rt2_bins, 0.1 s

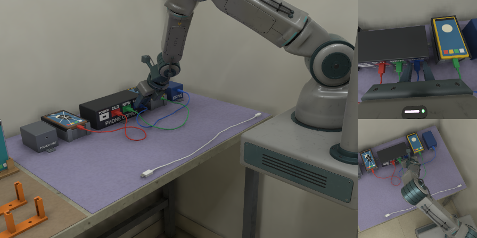R 690 104 54, 66 2 -75, 3 -100 0, 28. Camera -341 937 537, 65 -65 -38, -71 -70 -2

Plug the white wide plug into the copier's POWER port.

0 126 128 130 128 128 128 190
